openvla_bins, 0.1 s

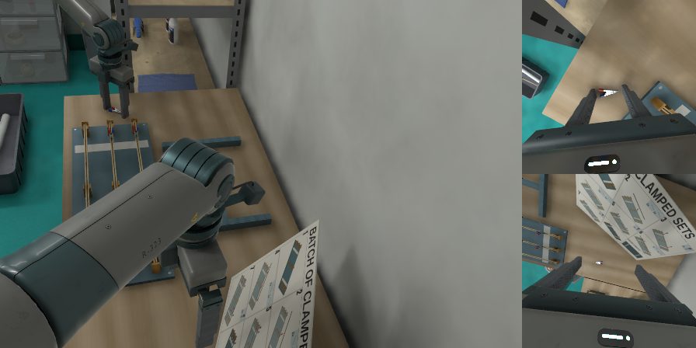R -108 187 678, -14 71 69, 41 67 -61, 128. L -462 -205 1437, -14 71 69, 87 42 -26, 62. Base. Camera 917, 14 -71 -69

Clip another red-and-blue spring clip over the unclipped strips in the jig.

128 128 128 128 128 128 255 129 122 122 127 133 130 124 128 128 128
